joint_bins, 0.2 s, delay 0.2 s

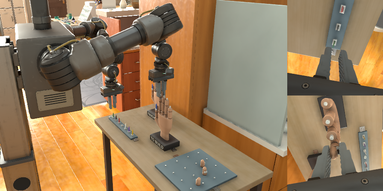R joints 109 -2 -115 86 -65 21 81, 526 -7 248, 1 1 -100, -99 -14 -1, 17. L joints 91 42 -124 126 -61 -19 86, 375 290 87, 0 0 -100, -99 -13 0, 15. Torso joints 791. Base. Camera -26 -1089 749, 36 85 -39, 92 -40 -1

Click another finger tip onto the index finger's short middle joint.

129 128 129 129 127 129 129 0 128 128 128 129 128 128 129 35 128 128 128 128
